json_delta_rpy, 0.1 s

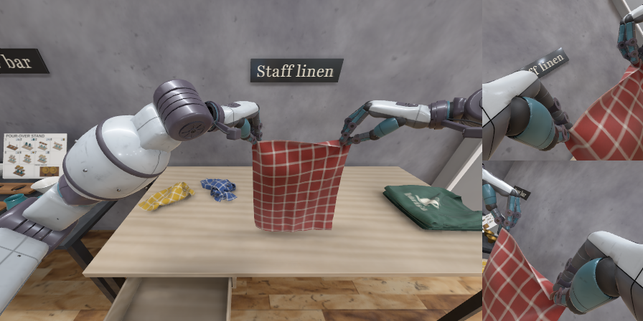R 674 -332 1296, 40 41 -82, 58 58 58, 0, tips 22 51 153, 30 65 155, 6 61 153. L 674 -40 1295, 46 -33 -82, -68 47 -57, 0, tips 20 -56 152, 31 -66 156, 6 -60 153. Base. Head 0 29. Camera 205 0 1474, 88 0 -48, 0 -100 0

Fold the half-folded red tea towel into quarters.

{"right": {"position": {"x": -11.0, "y": -1.9, "z": -3.5}}, "left": {"position": {"x": -11.5, "y": -0.5, "z": -0.6}}}
